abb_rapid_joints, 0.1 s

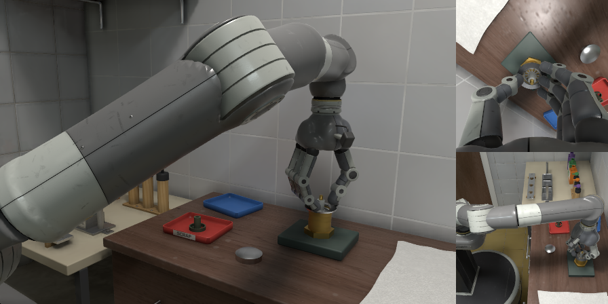R joints 53 56 75 70 -88 109 -159, 676 -188 108, 0 0 -100, -72 70 0, 29, tips 0 -29 176, 30 24 178, 0 24 178, -30 24 178. Torso joints 609. Base. Camera -94 -497 369, 80 57 -20, 58 -81 1
MoveAbsJ [53.3,55.7,75.1,70.1,-88.1,108.9,-158.8], vmax, fine, tool0;
g_MoveTo 29.2;
Set_thumb [0.0,-28.8,176.0];
Set_index [30.3,23.9,178.1];
Set_middle [0.0,23.7,178.0];
Set_ring [-30.3,23.7,178.2];
Set_torso [608.6];
Set_base [0.0,0.0,0.0];

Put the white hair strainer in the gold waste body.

MoveAbsJ [53.0,55.1,74.8,69.4,-87.8,109.7,-159.7], vmax, fine, tool0;
g_MoveTo 27.5;
Set_thumb [0.0,-26.6,176.0];
Set_index [30.3,23.7,178.4];
Set_middle [0.0,23.8,178.0];
Set_ring [-30.3,23.6,178.4];
